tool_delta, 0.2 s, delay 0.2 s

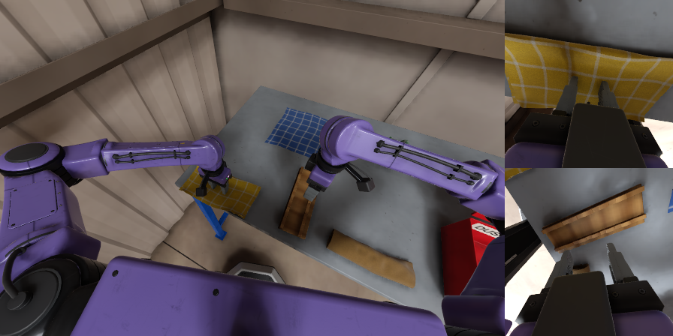R 181 467 247, 0 100 0, 58 0 81, 60. L -120 586 309, 0 100 0, 90 0 -44, 38. Base. Head 9 56. Camera 600, 0 83 56, 100 0 0

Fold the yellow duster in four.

R500500500 L500500501500500500495 E500499
